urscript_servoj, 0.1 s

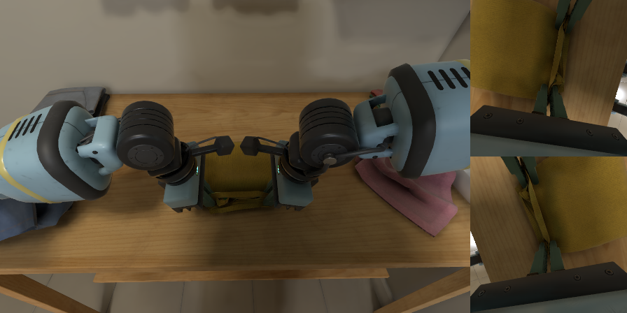R joints 142 31 -115 114 -90 55 -7, 493 -71 20, 18 24 -95, 98 -3 18, 8. L joints 111 33 -79 114 76 -79 -10, 490 55 20, 17 -30 -94, -99 -3 -17, 7. Torso joints 302. Base. Head 0 45. Camera 226 0 405, 71 0 -71, 0 -100 0
servoj([2.4791, 0.5405, -2.0016, 1.9948, -1.5733, 0.9532, -0.1246]) # right
rq_move(237) # right
servoj([1.9376, 0.5818, -1.3764, 1.9902, 1.3193, -1.3788, -0.1822]) # left
rq_move(238) # left
set_torso([0.302])
set_base([0.000, 0.000, 0.0000])
set_head([-0.0009, 0.7851])

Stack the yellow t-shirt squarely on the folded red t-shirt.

servoj([2.4992, 0.5367, -2.0057, 1.9899, -1.5444, 0.9576, -0.1361]) # right
rq_move(243) # right
servoj([1.9531, 0.5796, -1.3654, 1.9857, 1.3393, -1.3935, -0.1851]) # left
rq_move(237) # left
set_torso([0.301])
